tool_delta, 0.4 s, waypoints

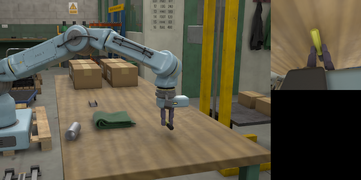R 101 325 969, 0 100 -1, 98 1 21, 15. Base. Camera 369, 0 21 98, 100 0 0

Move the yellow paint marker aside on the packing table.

R499500500500500500494 B500434500
